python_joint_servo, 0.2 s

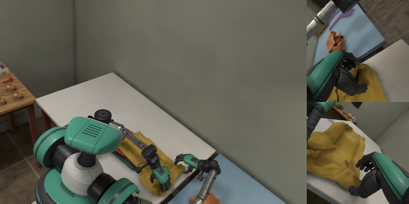R joints 74 53 -46 70 122 -88 -77, 573 -258 58, 0 34 -94, 1 94 34, 55, tips 15 12 124, 21 81 125, 4 82 125, -13 82 121, -28 84 109. L joints 103 1 -87 96 80 -59 5, 382 -230 58, 10 4 -99, 0 100 4, 55, tips 15 -12 124, 21 -82 125, 4 -82 126, -13 -82 122, -27 -84 109. Torso joints 142. Base. Camera -341 -497 1197, 69 39 -61, 60 -78 18
right.servo_j([1.287, 0.920, -0.804, 1.218, 2.134, -1.542, -1.344])
right.gripper.move(0.055)
right.move_thumb(0.015, 0.012, 0.124)
right.move_index(0.021, 0.081, 0.125)
right.move_middle(0.004, 0.082, 0.125)
right.move_ring(-0.013, 0.082, 0.121)
right.move_little(-0.028, 0.084, 0.109)
left.servo_j([1.805, 0.015, -1.516, 1.679, 1.388, -1.030, 0.093])
left.gripper.move(0.055)
left.move_thumb(0.015, -0.012, 0.124)
left.move_index(0.021, -0.082, 0.125)
left.move_middle(0.004, -0.082, 0.126)
left.move_ring(-0.013, -0.082, 0.122)
left.move_little(-0.027, -0.084, 0.109)
torso.move(0.142)
base.move(0.000, 0.000, 0.000)

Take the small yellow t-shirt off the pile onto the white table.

right.servo_j([1.323, 0.924, -0.803, 1.256, 2.119, -1.550, -1.285])
right.move_thumb(0.015, 0.011, 0.124)
right.move_index(0.021, 0.082, 0.126)
right.move_middle(0.004, 0.082, 0.124)
left.servo_j([1.824, 0.043, -1.478, 1.705, 1.417, -1.051, 0.089])
left.move_little(-0.028, -0.083, 0.109)
